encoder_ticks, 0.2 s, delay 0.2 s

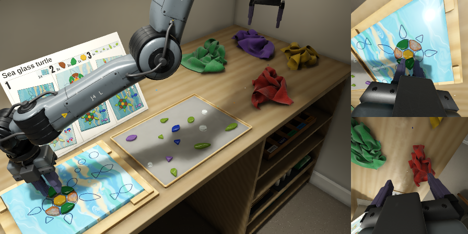R joints -50 -1 4 142 49 -92 17, 130 -320 255, 0 0 -100, -94 -34 0, 94. L joints 5 16 56 57 -25 -85 104, 256 598 71, -13 -15 -98, 67 72 -20, 23. Torso joints 761. Base. Camera -329 829 708, 49 -63 -61, -79 -61 -1
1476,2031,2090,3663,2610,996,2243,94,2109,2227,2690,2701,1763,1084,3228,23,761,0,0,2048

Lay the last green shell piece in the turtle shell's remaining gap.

1476,2033,2090,3663,2609,996,2245,94,2141,2277,2701,2615,1811,1108,3240,9,761,0,0,2048
